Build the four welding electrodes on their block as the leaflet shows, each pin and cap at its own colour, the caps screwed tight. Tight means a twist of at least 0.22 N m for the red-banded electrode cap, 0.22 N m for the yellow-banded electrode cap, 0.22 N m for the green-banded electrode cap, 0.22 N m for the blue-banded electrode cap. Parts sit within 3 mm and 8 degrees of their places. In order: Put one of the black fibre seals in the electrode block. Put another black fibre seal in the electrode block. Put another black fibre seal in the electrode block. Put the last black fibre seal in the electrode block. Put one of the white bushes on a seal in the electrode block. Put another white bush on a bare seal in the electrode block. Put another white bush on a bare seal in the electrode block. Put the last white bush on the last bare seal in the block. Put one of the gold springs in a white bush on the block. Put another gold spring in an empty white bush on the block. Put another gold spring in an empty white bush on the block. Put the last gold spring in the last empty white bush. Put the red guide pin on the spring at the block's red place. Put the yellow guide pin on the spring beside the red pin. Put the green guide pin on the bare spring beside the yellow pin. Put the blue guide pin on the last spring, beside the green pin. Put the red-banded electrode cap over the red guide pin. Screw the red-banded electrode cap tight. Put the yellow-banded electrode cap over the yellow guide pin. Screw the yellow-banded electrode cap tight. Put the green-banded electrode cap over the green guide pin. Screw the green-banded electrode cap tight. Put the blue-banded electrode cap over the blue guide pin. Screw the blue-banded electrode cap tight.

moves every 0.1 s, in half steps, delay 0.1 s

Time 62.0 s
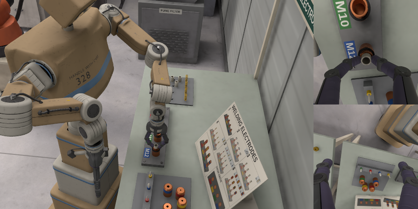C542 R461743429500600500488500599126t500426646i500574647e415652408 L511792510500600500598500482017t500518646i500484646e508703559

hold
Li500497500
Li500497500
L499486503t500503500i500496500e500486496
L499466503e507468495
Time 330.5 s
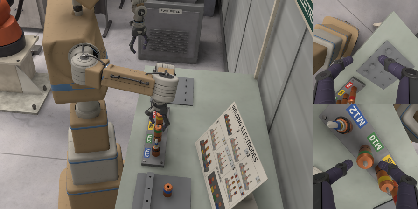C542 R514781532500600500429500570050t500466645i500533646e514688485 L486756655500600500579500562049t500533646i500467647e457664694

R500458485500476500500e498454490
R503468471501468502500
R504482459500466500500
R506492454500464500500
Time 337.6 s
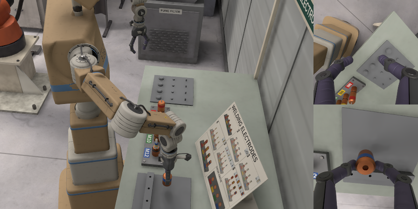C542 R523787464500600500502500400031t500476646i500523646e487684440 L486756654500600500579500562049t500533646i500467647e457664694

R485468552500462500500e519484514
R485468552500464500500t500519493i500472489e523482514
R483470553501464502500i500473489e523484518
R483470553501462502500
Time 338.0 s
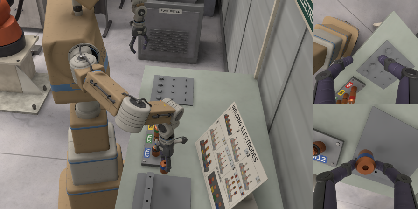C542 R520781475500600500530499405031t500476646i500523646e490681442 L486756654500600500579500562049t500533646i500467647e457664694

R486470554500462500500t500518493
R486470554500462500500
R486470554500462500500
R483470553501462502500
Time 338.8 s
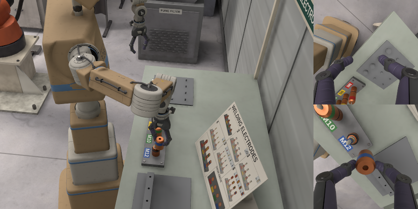C542 R515769498500600499577500436031t500476645i500523646e500675454 L486756654500600500579500562049t500533646i500467647e457664694

R485494550500462500500e529492548
R488514542501462502500e526500541
R492536523501462502500
R497546508502466499500
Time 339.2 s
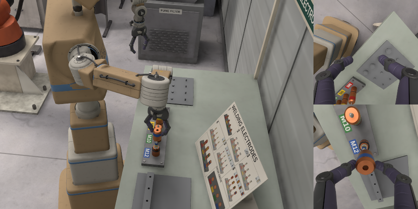C542 R512769509500600499592500461031t500476645i500523646e506674463 L486756654500600500579500562049t500533646i500467647e457664694

R496540500502472499500e507514512
R493530505503480501500e516472541
R494522502500486500500e521430569
R500514496499492498500e514442559
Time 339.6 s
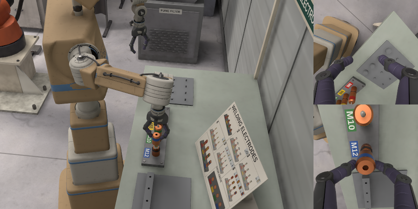C542 R511779511499600500598501482031t500476645i500523646e509675469 L486756654500600500579500562049t500533646i500467647e457664694

R502508495e506478528
R500504496e502500510
R498502496e502502504
hold
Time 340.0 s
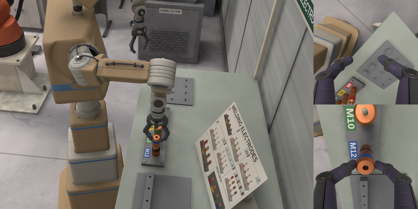C542 R512782510500600499599500485031t500476645i500523646e511668477 L486757655500600500579500562049t500533646i500467647e457664694

hold
hold
hold
hold
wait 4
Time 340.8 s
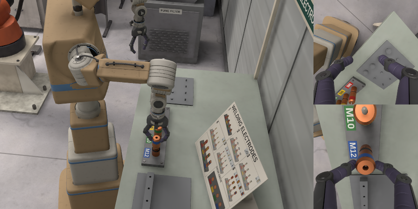C542 R512782510500600500599500485031t500476645i500523646e511668477 L486756654500600500579500562049t500533646i500467647e457664694

hold
R499498498
R498500496
R497502499
R498504501
R498506501499502498500
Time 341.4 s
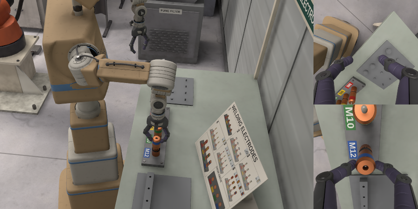C542 R512783510500600500599500485031t500476645i500523646e511668477 L486756654500600500579500562049t500533646i500467647e457664694

R496506500
R496504500
R498504501
R498504501
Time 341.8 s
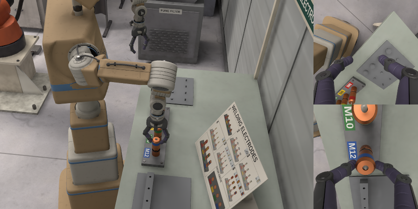C542 R512785510501600499599499484031t500476645i500523646e512670477 L486756654500600500579500562049t500533646i500467647e457664694

R497496499
Rt500519493i500472488
hold
hold
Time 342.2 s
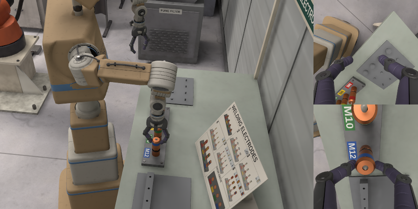C542 R512785510501600499599499485031t500475645i500523646e512670477 L486756654500600500579500562049t500533646i500467647e457664694

hold
hold
R497494499500504500500
R498494501500518500500t500520493i500471488e499508492
R498492501500530500500e496520480
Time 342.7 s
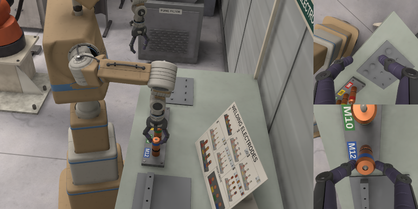C542 R512785510501600499599499483031t500475645i500523646e512670477 L486756654500600500579500562049t500533646i500467647e457664694

R497494499500536500500e496518480
R497494497500536500500e496520485
R497496499500536500500e496526485
R497498499500534500500
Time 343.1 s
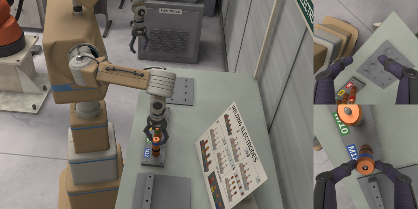C542 R511784510500600499590499456031t500475645i500523646e511674473 L486757654500600500579500562049t500533646i500467647e457664694

R497502499500520500500e497518488
R498506501
R498506501e500522496
R497494499e501502502
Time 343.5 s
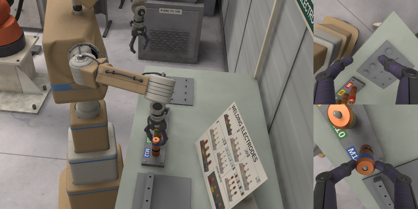C542 R511785510500600499584500446031t500475645i500523645e510678470 L486756654500600500579500562049t500533646i500467647e457664694

R499494498e502492504
Re502496504
hold
hold
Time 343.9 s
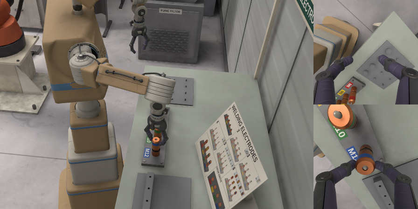C542 R511785510500600499584500446031t500475646i500523646e510678470 L486757654500600500579500562049t500533646i500467647e458664694

L497496499
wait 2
R498494501e498506496
R500494500e495508489
R501494497503500501500e494506487
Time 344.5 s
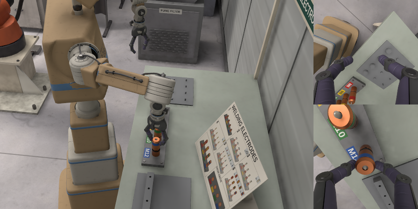C542 R511785510500600499584499446031t500475646i500523646e510679470 L486756654500600500579500562049t500533646i500467647e458664694

Re497502493
R497498499501500502500
R497504499
R498506501
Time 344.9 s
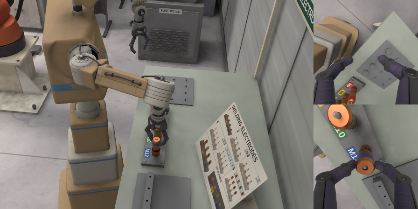C542 R512785509499600500584501446031t500475646i500523646e509680468 L486756654500600500579500562049t500533646i500467647e457664694

R498496501
R497490499
hold
hold
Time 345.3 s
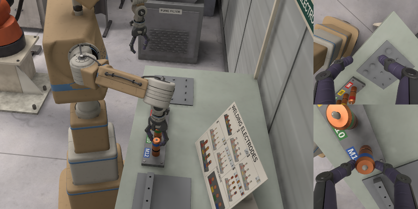C542 R512786510499600500584501446031t500475646i500522646e509681468 L486756654500600500579500562049t500533646i500467647e457664694

hold
hold
Rt500519493i500473489
R498498501499500498500i500474489
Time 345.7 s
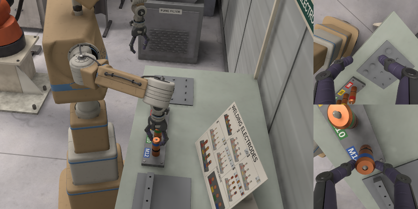C542 R512785509499600500584501446031t500475646i500522646e509680468 L486756654500600500579500562049t500533646i500467647e457664694

Rt500518494i500475490
R497500499
R497500499
hold
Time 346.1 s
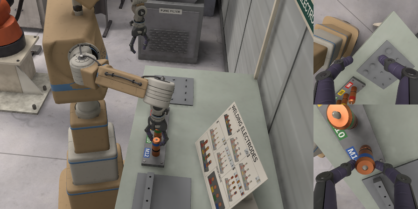C542 R512785509499600500584500446031t500475646i500523646e509681468 L486756654500600500579500562049t500533646i500467647e457664694

Ri500476491
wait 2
R497496499502544499500t500516495i500478492
R497496499501590497500t500513496i500482494
R496496500500606500500t500510497i500485495
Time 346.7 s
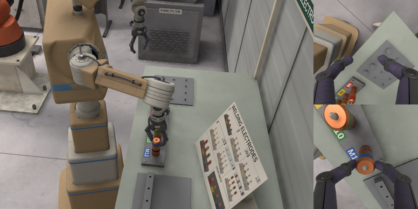C542 R512786510500600500576500435031t500475646i500523646e509681467 L486756654500600500579500562049t500533646i500467647e457664694

R496498500500606500500t500509497i500487496
R497498499500606500500t500508498i500489497e499506498
R496496500500604500500t500507498i500490497
R496496502500604500500
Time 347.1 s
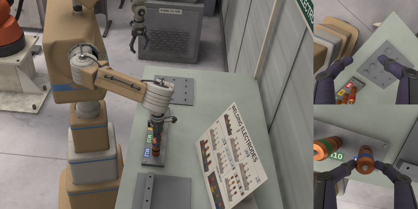C542 R511786509500600500517500401032t500475646i500523646e508684466 L486756654500600500579500562049t500533646i500467647e457664694

R496498500500606500500
R496498502500610500500
R496496502500608500500
R498498501500608500500t500509498e501504502
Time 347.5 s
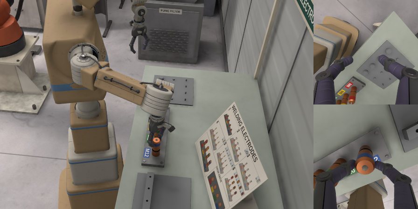C542 R511786510500600500442500419033t500474646i500523646e507686465 L486756654500600500579500562049t500533646i500467647e457664694

R498498501500608500500
R498496501500604500500
R498498501500604500500
R498498501500606500500
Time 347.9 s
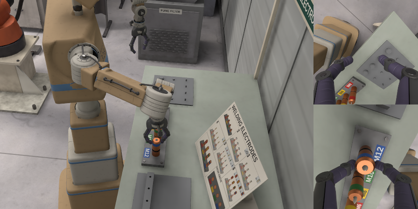C542 R511786510500600500401500486032t500474646i500523646e507688464 L486756654500600500579500562049t500533646i500467647e457664694

R498496501500608500500
R498498501500606500500t500507498i500491497e500506500
R498498501500606500500
R500496500500608500500i500491498
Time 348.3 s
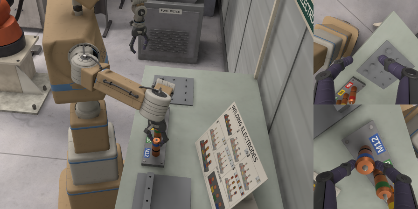C542 R512786510500600500427500568032t500474646i500523646e506690464 L486756654500600500579500562049t500533646i500467647e457664694

R499498498500606500500
R499498498500606500500t500508498i500490497e499504498
R497498499500608500500
R497498499500608500500t500507498
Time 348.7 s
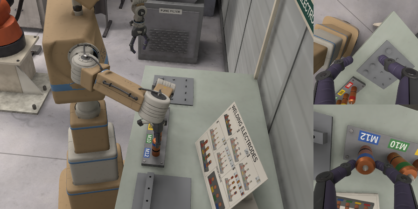C542 R512786510500600500499500600033t500475646i500524647e506692464 L486756654500600500579500562049t500533646i500467647e457664694

R499496498502608499500i500490497
R499496498502608499500
R497498499500608500500e499502498
R497498499500606500500
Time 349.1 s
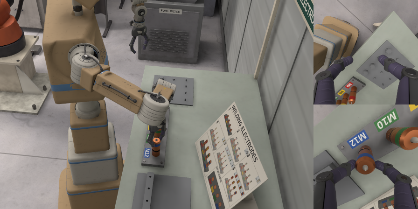C542 R512786510500600500572500570033t500475646i500524646e505694462 L486756654500600500579500562049t500533646i500467647e457664694

R497498499500592500500t500505499i500492498
R497498499500518500500t500502500i500497500
R497498499500436500500t500499500i500501500
R497498499500400500500t500497500i500503500
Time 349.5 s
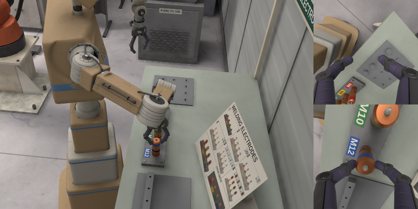C542 R512786510500600500597500525033t500474646i500524647e505695462 L486756654500600500579500562049t500533646i500467647e457664694

R496498500500390500500t500495500i500505500e506486504
R496498502500390500500
R496496502500390500500t500498500
R497498499500392500500
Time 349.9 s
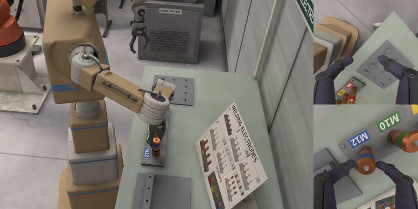C542 R512786510500600500551500586042t500470646i500528647e505693463 L486756654500600500579500562049t500533646i500467647e457664694

R497498499500392500500i500501500
R497496499500394500500e505490507
R498496501500392500500
R498498501500390500500
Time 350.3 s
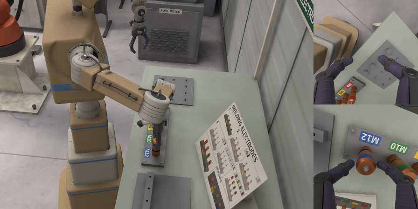C542 R511786510500600500473500596043t500470646i500529647e506691463 L486756654500600500579500562049t500533646i500467647e457664694

R497498499500390500500
R497498499500392500500e506488508
R497498499500394500500
R499496498500392500500
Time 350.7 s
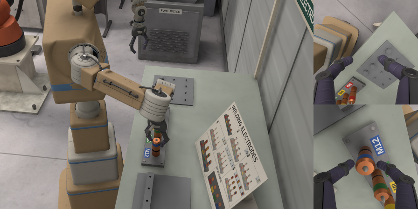C542 R511786510499600500411500547044t500470646i500530647e507689464 L486756654500600500579500562049t500533646i500467647e457664694

R497498499500394500500
R498498501502390499500e504486505
R498496501502392499500
R498496501500392500500
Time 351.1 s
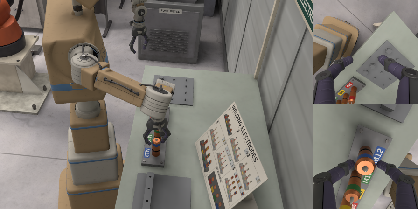C542 R512786510500600500405500468044t500470646i500530647e507687465 L486756654500600500579500562049t500533646i500467647e457664694

R497498499500390500500
R497498499500392500500
R497498499500392500500
R497498499500392500500e506486508
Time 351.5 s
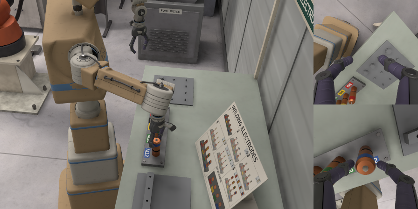C542 R512786510500600500458500409044t500470646i500530647e508685466 L486756654500600500579500562049t500533646i500467647e458664694

R497496499502392499500
R498496501502390499500
R498498501500392500500t500506500i500495500
R497498499500392500500
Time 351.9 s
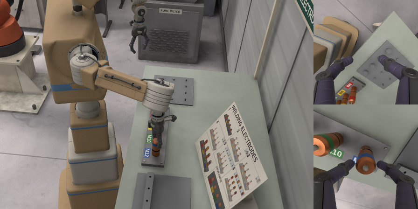C542 R512786510500600500538500407044t500470646i500530647e509683467 L486756654500600500579500562049t500533646i500467647e457664694

R497498499500398500500i500495500e504488509
R497498499500436500500t500504499i500494499
R497496499500478500500t500508497i500487496
Rt500512496i500481494
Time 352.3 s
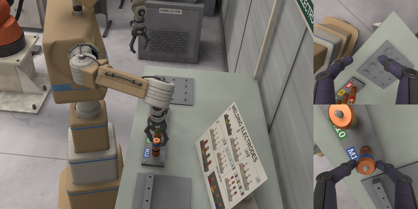C542 R512786510500600500587500451035t500475646i500526647e509681469 L486756654500600500579500562049t500533646i500467647e457664694

Rt500511497i500484495
R497496499500508500500t500510497
R497496499500546500500t500509497i500487496
R497498499500586500500t500508498i500488497
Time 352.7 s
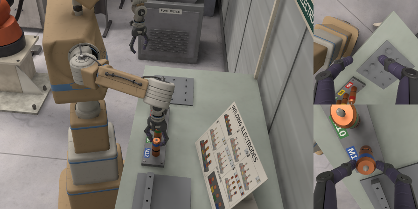C542 R512786510500600500587500451032t500476646i500524647e509681468 L486756654500600500579500562049t500533646i500467647e457664694

R497498499500604500500i500489497
R497496499499608498500t500507498e499508498
R497498499499608498500i500490497
R498498501500608500500t500507498
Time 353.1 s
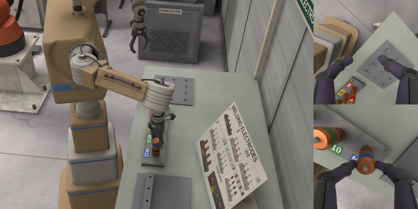C542 R511786510500600500533500406032t500475646i500524647e509683467 L486756654500600500579500562049t500533646i500467647e457664694

R499496498500608500500t500506498i500491497
R499498498500606500500e498506496
R497498499500608500500i500491498
R497498499499610498500t500509498i500490497
